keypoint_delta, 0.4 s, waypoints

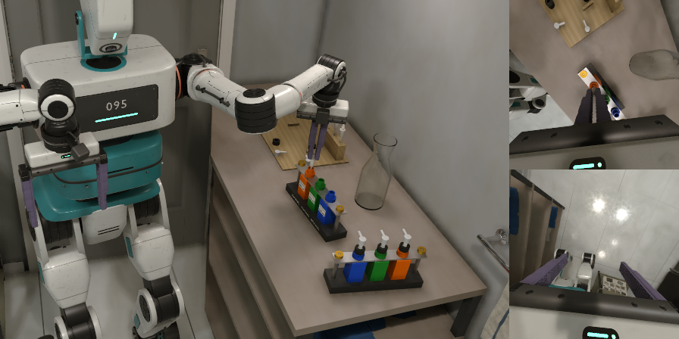R -297 831 955, 0 100 0, -87 0 -49, 128. L 255 924 1374, 0 100 -1, 100 0 -9, 8. Base. Camera 1088, 6 58 81, 100 -10 0

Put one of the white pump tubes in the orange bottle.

R500500500 L500527500495500500504500499 B500500500
